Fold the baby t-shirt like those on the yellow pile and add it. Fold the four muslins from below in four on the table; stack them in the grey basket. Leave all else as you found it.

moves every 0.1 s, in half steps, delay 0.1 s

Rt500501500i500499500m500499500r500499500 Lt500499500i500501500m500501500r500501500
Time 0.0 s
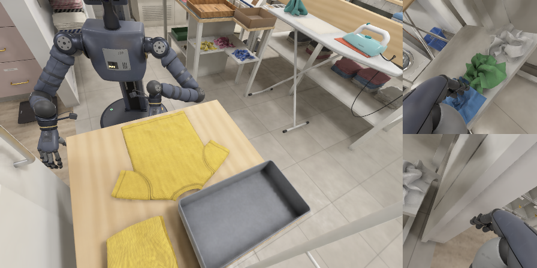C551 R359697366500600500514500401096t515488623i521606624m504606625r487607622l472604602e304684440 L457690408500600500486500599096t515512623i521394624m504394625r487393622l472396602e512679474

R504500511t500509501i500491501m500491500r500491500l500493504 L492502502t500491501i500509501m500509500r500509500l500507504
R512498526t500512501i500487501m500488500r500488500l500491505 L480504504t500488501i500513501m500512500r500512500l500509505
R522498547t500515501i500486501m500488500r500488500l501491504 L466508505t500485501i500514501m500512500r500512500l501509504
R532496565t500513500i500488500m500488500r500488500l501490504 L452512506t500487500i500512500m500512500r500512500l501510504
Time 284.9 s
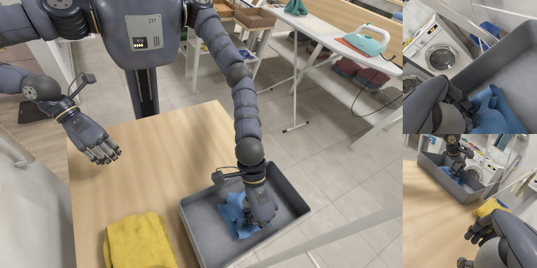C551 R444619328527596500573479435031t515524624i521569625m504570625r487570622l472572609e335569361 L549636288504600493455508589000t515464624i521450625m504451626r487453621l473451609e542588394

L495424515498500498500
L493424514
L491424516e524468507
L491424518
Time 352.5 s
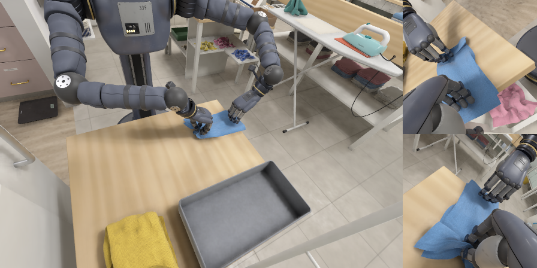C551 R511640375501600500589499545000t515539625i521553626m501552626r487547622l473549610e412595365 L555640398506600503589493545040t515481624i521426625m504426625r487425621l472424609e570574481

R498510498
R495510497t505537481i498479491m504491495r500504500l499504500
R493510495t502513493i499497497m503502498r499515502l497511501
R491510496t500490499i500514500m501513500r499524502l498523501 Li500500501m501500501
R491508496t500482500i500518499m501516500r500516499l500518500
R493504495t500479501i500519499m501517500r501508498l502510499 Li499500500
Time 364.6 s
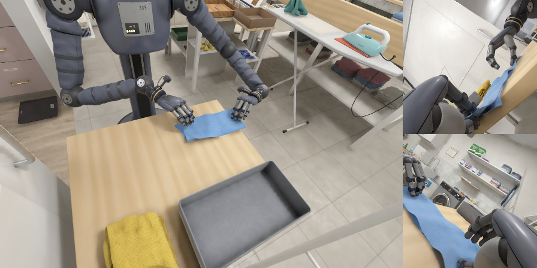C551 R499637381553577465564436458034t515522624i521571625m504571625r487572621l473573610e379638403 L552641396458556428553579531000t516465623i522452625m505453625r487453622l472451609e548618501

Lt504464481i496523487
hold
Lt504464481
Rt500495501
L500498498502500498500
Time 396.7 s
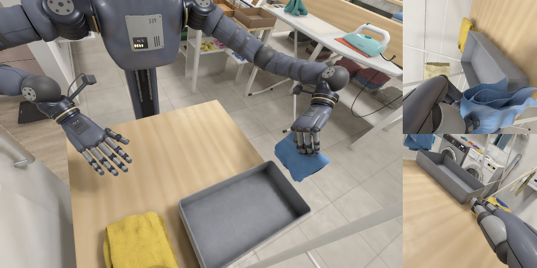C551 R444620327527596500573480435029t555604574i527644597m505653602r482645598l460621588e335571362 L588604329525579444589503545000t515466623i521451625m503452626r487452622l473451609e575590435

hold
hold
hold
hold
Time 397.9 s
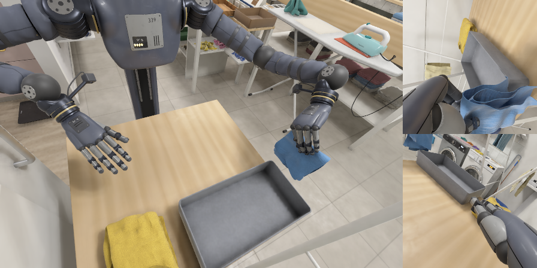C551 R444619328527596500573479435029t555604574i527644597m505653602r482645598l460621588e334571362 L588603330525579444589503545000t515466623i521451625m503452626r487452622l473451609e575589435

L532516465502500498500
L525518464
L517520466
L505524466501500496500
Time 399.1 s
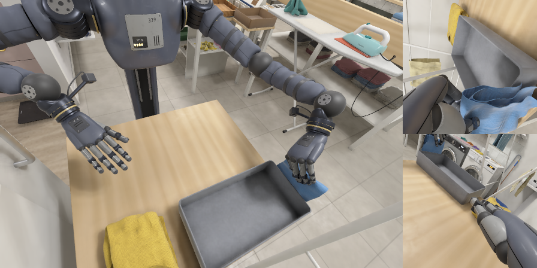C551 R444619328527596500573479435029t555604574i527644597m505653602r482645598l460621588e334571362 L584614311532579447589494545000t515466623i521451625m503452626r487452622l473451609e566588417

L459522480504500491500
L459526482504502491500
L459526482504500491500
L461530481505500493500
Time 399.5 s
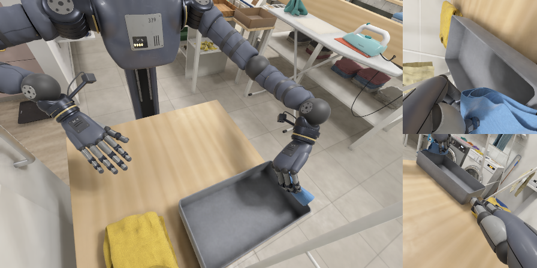C551 R444619328527596500573479435029t555604574i527644597m505653602r482645598l460621588e334571362 L575619307537578449589487544000t515466623i521451625m503451626r487452622l473451609e563590414

L464532483503500493500e489504488
L464534485503500493500e487506488
L466532485503500493500
L464532483505500493500
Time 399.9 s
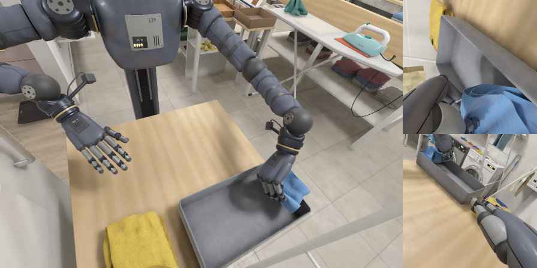C551 R444619328527596500573479435029t555604574i527644597m505653602r482645598l460621588e334571362 L567626303541577452588481544000t515465623i521451625m503451626r487452622l473451609e560592411

L461530481504500491500
L461526481502500491500
L459524482503500493500
L459522480503500493500
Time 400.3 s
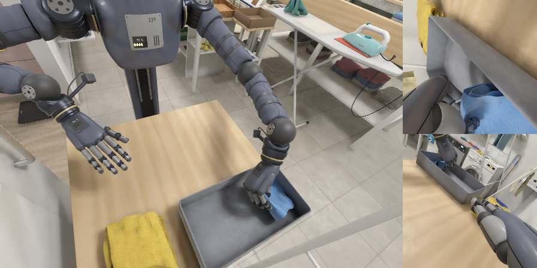C551 R444619328527596500573479435029t555604574i527644597m505653602r482645598l460621588e334571362 L559632299546576454586475543000t515465623i521451625m503451626r487452622l473451609e555594407

L459518480503500493500
L466512485503500495500
L475506489
hold
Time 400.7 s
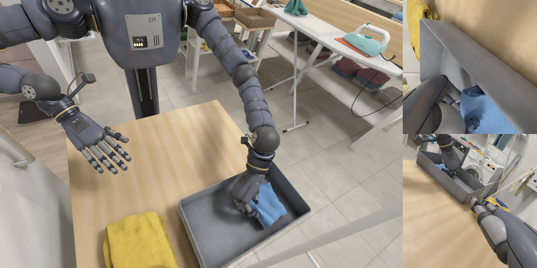C551 R444619328527596500573479435029t555604574i527644597m505653602r482645598l460621588e334571362 L551636295549575456585470543000t515465623i521451625m503451626r487452622l473451609e549594402

L496502499
hold
hold
hold
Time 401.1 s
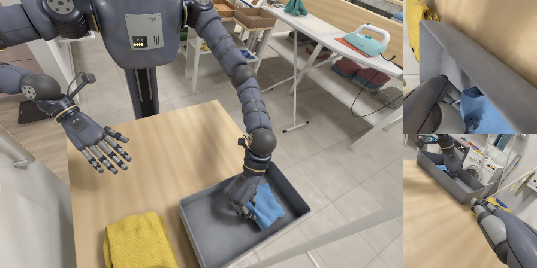C551 R444619328527596500573479435029t555604574i527644597m505653602r482645598l460621588e334571362 L549637294549575456585470543000t515465623i521451625m503451626r487452622l473451609e548594401

hold
hold
L500500502
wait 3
L498498498t505466483i497521489m502510493r500499500l499498500
L493498497498500502500t502483494i499505497m501498498r500492500l497491501
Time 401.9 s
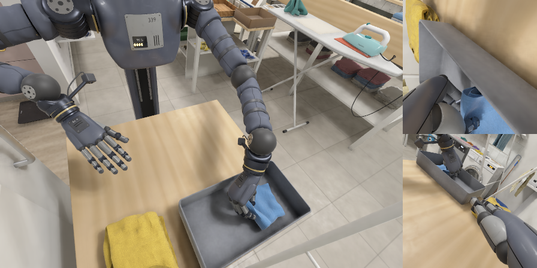C551 R444619328527596500573479435029t555604574i527644597m505653602r482645598l460621588e334571362 L549637294549575456585470543000t515465623i521451625m503451626r487452622l473451609e548594402

L491498496497500505500t501503500i500487501m501484500r499483500l498482501
L491500498497500505500t500511502i500482501m501484500r500483500l500481500
L493500497497500505500t500515502i499480500m502485499r501490499
L493500497497500505500t500510501i500490499r501493499l501493499
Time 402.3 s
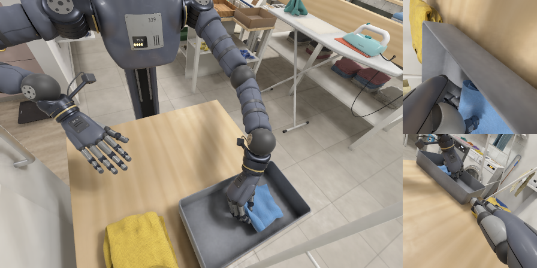C551 R444619328527596500573479435029t555604574i527644597m505653602r482645598l460621588e334571362 L548637294547576455586472543013t515467623i521440626m503438626r486438622l471435610e548595402

L493498495499500504500t500503500i500497499l501497500
L491498496499500504500m500499500
L491498496497500505500
L491500498497500507500
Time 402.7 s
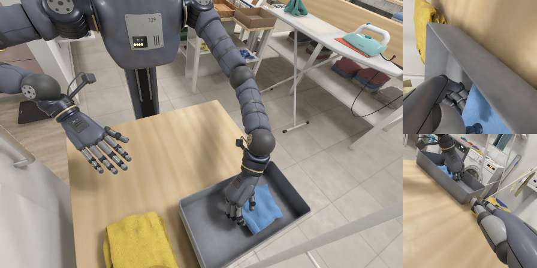C551 R444619328527596500573479435029t555604574i527644597m505653602r482645598l460621588e334571362 L546636293545577454587476544031t515476624i521430625m504430625r487431621l472428609e547595401

L493500497497500507500
L493500495
L491500496499500504500
L491496496497500505500
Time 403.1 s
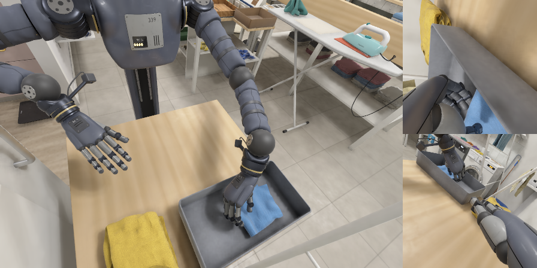C551 R444619328527596500573479435029t555604574i527644597m505653602r482645598l460621588e334571362 L545636292542577452588480544031t515476624i521430625m504430625r487431621l472428610e547596401

L491482498499498506500
L491466498504494507500
L489452498506488511500
L492446500509480513500
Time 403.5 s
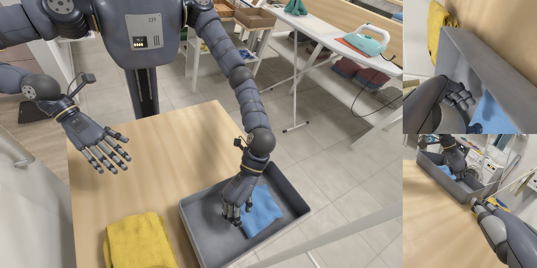C551 R444619328527596500573479435029t555604574i527644597m505653602r482645598l460621588e334571362 L543634291539579452588484545031t515476624i521430625m504430625r487431621l472428610e547595400

L497446505513474512500
L500452508512472510500
L500460512512470510500
L503464514514470509500
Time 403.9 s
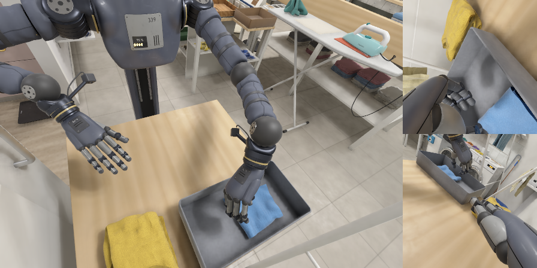C551 R444619328527596500573479435029t555604574i527644597m505653602r482645598l460621588e334571362 L541622292539586466580487559031t515476624i521430625m504430625r487431621l472428610e547589398

L505466513514470509500
L505468513512470510500
L505470515511470512500
L506472517511470512500
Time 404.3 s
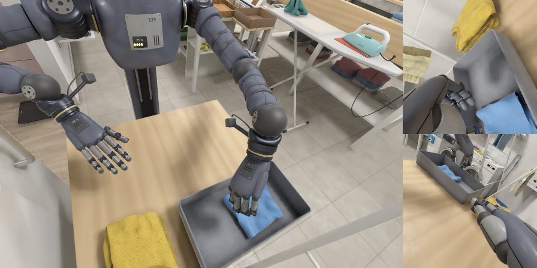C551 R444619328527596500573479435029t555604574i527644597m505653602r482645598l460621588e334571362 L542615296538591484565486574031t515476624i521430625m504430625r487431621l472428610e547585396

L510476520511470512500e511482502
L510476520509470513500
L513476522509470513500
L515476523511470512500
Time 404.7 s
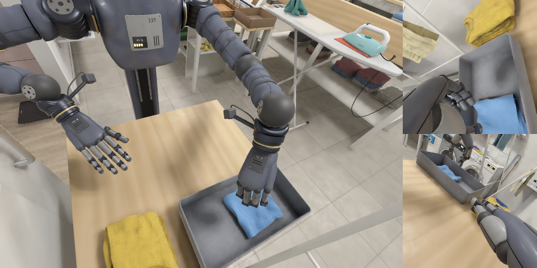C551 R444619328527596500573479435029t555604574i527644597m505653602r482645598l460621588e334571362 L543610301531595498549486586031t515476624i521430625m504430625r487431621l472428610e549581396

L518478527511470512500
L518482529509470513500
L519484531509470514500
L518486529511470512500
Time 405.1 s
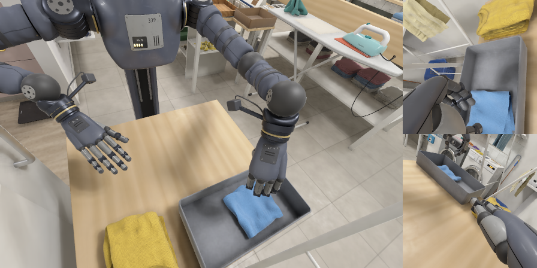C551 R444619328527596500573479435029t555604574i527644597m505653602r482645598l460621588e334571362 L546606306522597509532484593031t515476624i521430625m504430625r487431621l472428610e551579398

L515490523508476511500
L511494516506484507500
L506498509503492504500
hold
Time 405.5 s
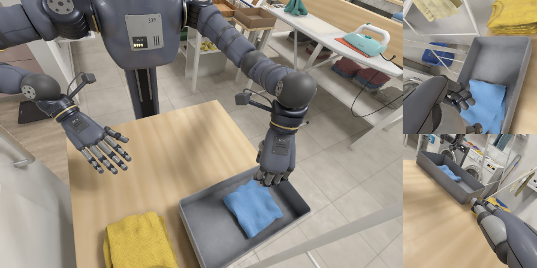C551 R444619328527596500573479435029t555604574i527644597m505653602r482645598l460621588e334571362 L549603312510598519514480597031t515476624i521430625m504430625r487431621l472428610e554579400

hold
L500508492498494500500t500505500i500496500m500495500r500495500l500495500
L501516484495488503500t500509500i500492500m500491500r500491500l500491500
L501530473493480504500r500492500
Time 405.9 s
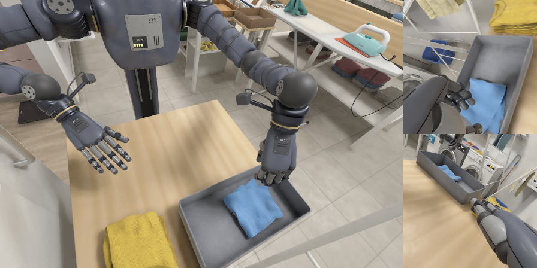C551 R444619328527596500573479435029t555604574i527644597m505653602r482645598l460621588e334571362 L550603312510598519512480597031t515476624i521430625m504430625r487430621l472428610e553579400

L503540467491474504500
L503546467489472504500i500498500
L504548469487472505500
L506550470487472505500
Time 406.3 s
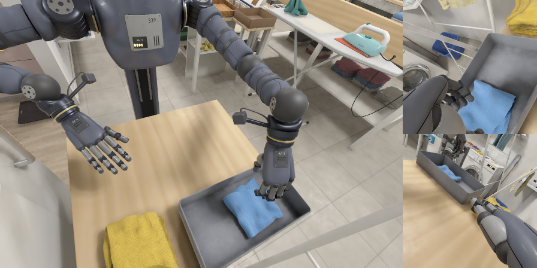C551 R444619328527596500573479435029t555604574i527644597m505653602r482645598l460621588e334571362 L550611305503599514495486599048t515485624i521422625m504421625r487422621l472419610e551583399

L507554474488472502500
L507558474488472500500
L505562476489472498500
L503566483491478498500
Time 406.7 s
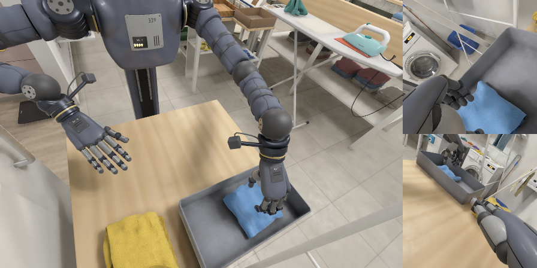C551 R444619328527596500573479435029t555604574i527644597m505653602r482645598l460621588e334571362 L551623299499600505474495596049t515485624i521422625m504421625r487422621l472419610e548589398

L502564491493484497500
L500552498496490499500
L500534500e499510504
L498518498
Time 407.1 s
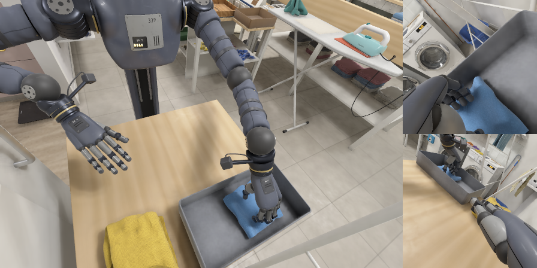C551 R444619328527596500573479435029t555604574i527644597m505653602r482645598l460621588e334571362 L552636296500600500462500592049t515485624i521422625m504421625r487422621l472419610e544595399

L493504497
L487498495
L484498493
L484500491
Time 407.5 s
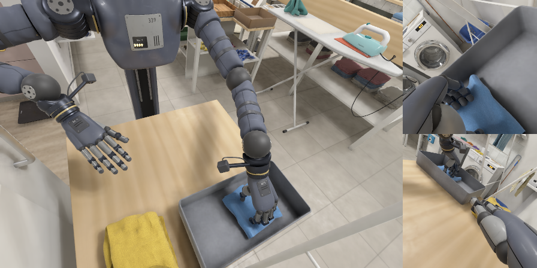C551 R444619328527596500573479435029t555604574i527644597m505653602r482645598l460621588e334571362 L550638295500600500462500592049t515485624i521422625m504421625r487422621l472419610e544595399

L484500491
L482500491
L484498493
L487500495
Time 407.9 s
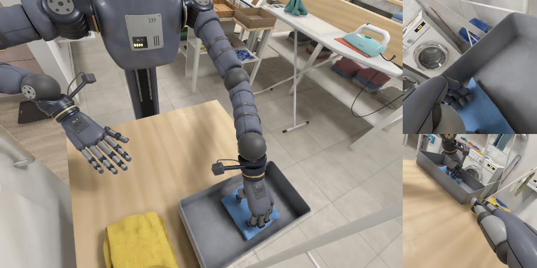C551 R444619328527596500573479435029t555604574i527644597m505653602r482645598l460621588e334571362 L546638294500600500462500592049t515485624i521422625m504421625r487422621l472419610e541595397

L491500496
hold
hold
hold
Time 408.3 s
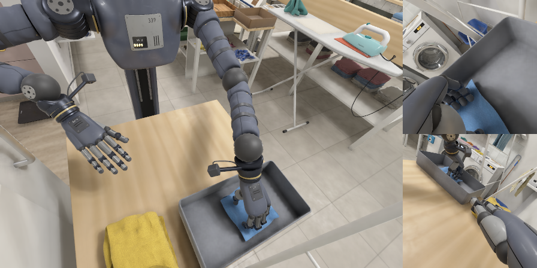C551 R444619328527596500573479435029t555604574i527644597m505653602r482645598l460621588e334571362 L544638293500600500462500592049t515485624i521422625m504421625r487422621l472419610e540595396

L498500498
L493500497
L493500497
L496504499
L498506498
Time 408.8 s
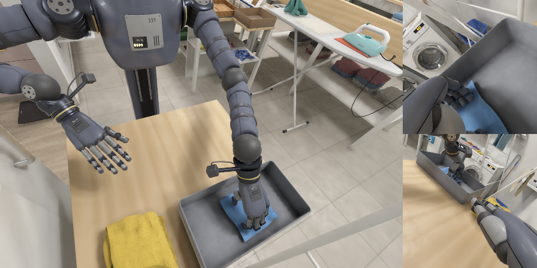C551 R444619328527596500573479435029t555604574i527644597m505653602r482645598l460621588e334571362 L544638292500600500462500592049t515485624i521422625m504421625r487422621l472419610e539594395

L498506498
L498490500
L500470502
L503448505502506500500
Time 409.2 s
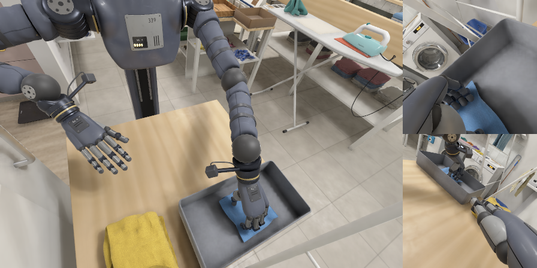C551 R444619328527596500573479435029t555604574i527644597m505653602r482645598l460621588e334571362 L543638292500600500462500592049t515485624i521422625m504421625r487422621l472419610e539594395

L506434509506512499500
L510426516508518498500
L510428527510522500500
L511432534512524500500
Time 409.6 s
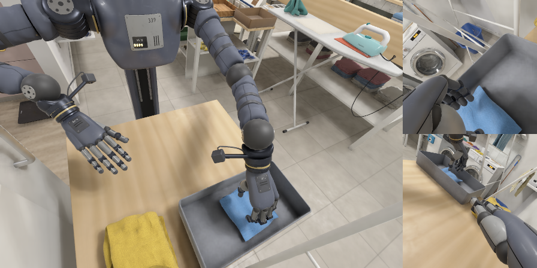C551 R444619328527596500573479435029t555604574i527644597m505653602r482645598l460621588e334571362 L544624295501600504471496596049t515485624i521422625m504421625r487422621l472419610e542590395

L514436540512524500500
L515444544512524500500
L514450548512524498500
L513456554514524497500e535478521
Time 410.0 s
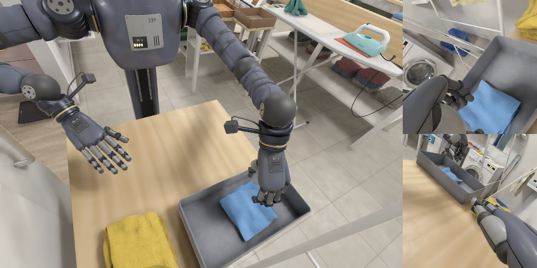C551 R444619328527596500573479435029t555604574i527644597m505653602r482645598l460621588e334571362 L547611304503599512489488599049t515485624i521422625m504421625r487422621l472419610e548584397

L512462559514522497500
L510472551510518498500
L506484538508512498500
L504494520504506499500
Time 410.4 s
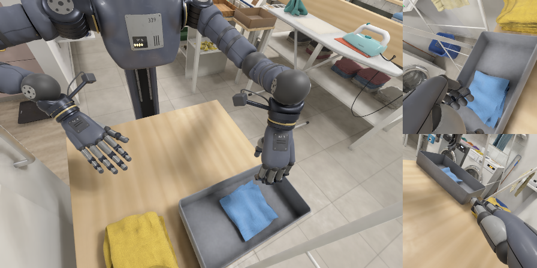C551 R444619328527596500573479435029t555604574i527644597m505653602r482645598l460621588e334571362 L550604315508598519503481598049t515485624i521422625m504421625r487422621l472419610e556581402

L501498506
hold
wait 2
Rt511492505i499495506m499498503
Rt523467521i497485515m499488511r501494506l500502498
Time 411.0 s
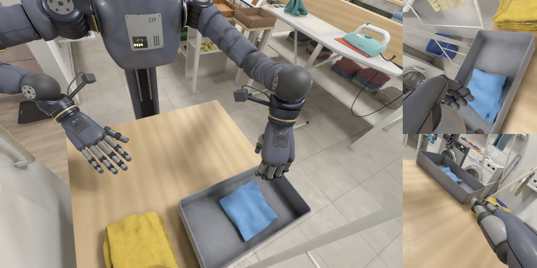C551 R444619328527596500573479435029t555604574i527644597m505653602r482645598l460621588e334571362 L550603317508598520504480598049t515485624i521422625m504421625r487422621l472419610e557582403

Rt514437538i495476520m499476517r503485513l503497504
Rt479415544i495469520m500464517r504477517l507491509
Rt442416529m500467512r504470517l509488511
Rt451446511i499487506l508488510
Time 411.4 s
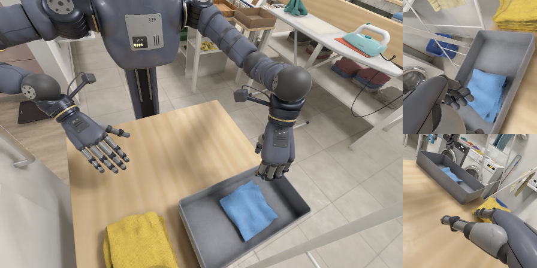C551 R444619328527596500573479435064t571544613i522619618m504627620r485630611l464617592e334571362 L550603317508598520504480598049t515485624i521422625m504421625r487422621l472419610e557581403

Rt468472499m500491502r501487505
Rt488490497l502495503
Rt493496499
Rl501498502 B497500500
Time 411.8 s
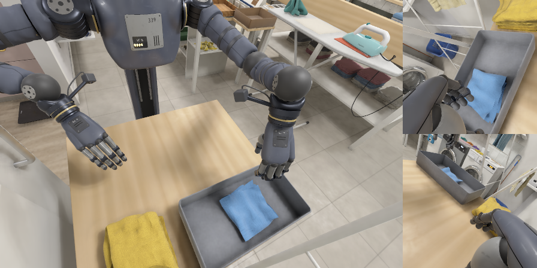C551 R444619328527596500573479435096t518489624i521606624m504606625r488607621l471605602e334571362 L550603317508598520504480598049t515485624i521422625m504421625r487422621l472419610e557581403

B488500500
Rl501499501 B473500500
Rl500501499 L497494507500500500500 B459500500
B448500500
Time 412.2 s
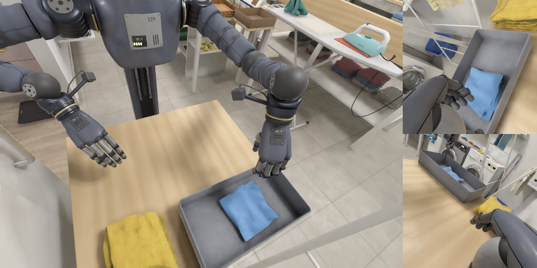C551 R442620332527596500573480435096t515488623i521606624m504606625r488607621l472603603e332571367 L548604321508598521504479598049t515485624i521422625m504421625r487422621l472419610e554581408

B442500500
B440500500
B443500500
B450500500
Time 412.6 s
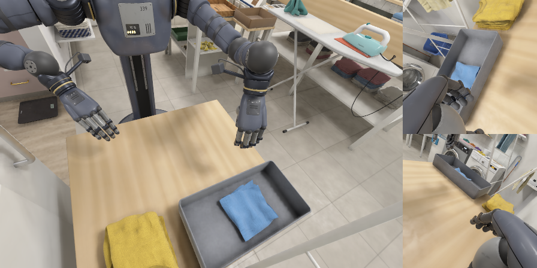C551 R431619355527596499573479435096t515488623i521606624m504606625r488607621l473601604e322571388 L537603343508598520504479598049t515485624i521422625m504421625r487422621l472419610e544581429

B460500500
B473500500
B488500500
hold
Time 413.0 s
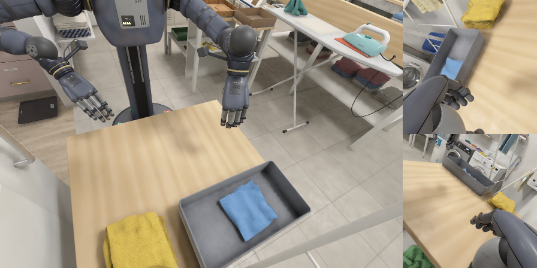C551 R423619371527596499573479435096t515488623i521606624m504606625r488607621l473601604e314571404 L529602360508598520504480598049t515485624i521422625m504421625r487422621l472419610e536581445

hold
R507502507500498502500t500510502i500488502m500493500r500492500l500493504 L501506516498502500500t500499500r500504500l500504500 B499500500
R512498520498494502500t500514502i500483502m500488500r500488500l500489505 L497506544496506501500t501489499i500505500m500502500
R523498534498490502500t500513501m500488500r500488500l500488504 L498512570495510503500t500497500i500503500m500503500r500502500l500501500
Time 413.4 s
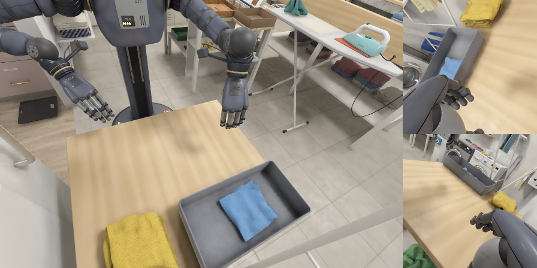C551 R423620371526596500573480435096t515490623i521603625m504604625r488605622l473599605e314572404 L529604360508598520505480598049t515485624i521422625m504421625r487422621l472420610e537582447

R534502538499488504500t500508500i500490500m500488500r500488500l500488502 L500518582493512506500t500491499i500505500r500501500l500501500
R538508537499486506500i500491500m500488500r500488500l500488500 L502524587493512506500t501480496i499511498m500507499
R539506539499486506500i500491499m500488500r500488500l500491500 L500524590493514504500t500499500i500502500m500501500
R538506545499486504500t500502498i500490499m500488500r500488500l500497500 L496522591493514504500t500509501i500497500
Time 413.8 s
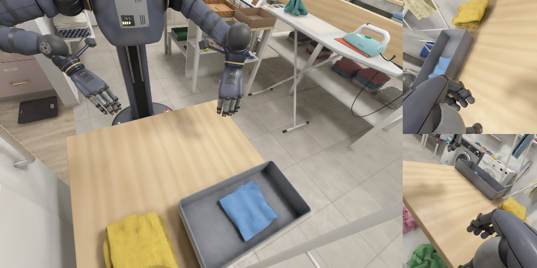C551 R429620379523597501579482442067t515505626i521585626m504588625r488588622l473581610e318576400 L529607377507599514513485598030t515472623i521429625m504426625r487425621l472423610e545592462

R540506547497486505500t500508500i500495500m500495500r500495500l500499500 L496520591495514505500m500498501
R542508546497486507500t500511500i500495500m500495500r500495500 L498522590495514505500
R544508544499486506500t500511500m500497500 L500524588493512506500
R545508548499486504500t500502500 L498522590493510506500
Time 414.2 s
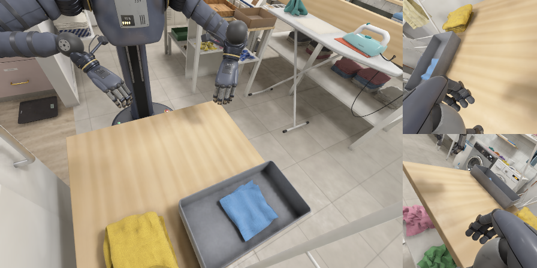C551 R438622389519598502585484451051t515511625i521576625m504578626r488578622l473577609e327583394 L528612396506600508524491597040t515480624i521426625m504425625r487425621l472423610e551598483

R547508552497486505500t501514498i500491499m500494499 L497520595495508505500
R548510553497486507500t500503500i500499500m500499500e572530465 L497520595495508505500
R550510553497484507500t501514497i500495499m500497499 L499522594495508505500
R552512555497484507500t499497500i500505500m500502500 L498524590495508505500
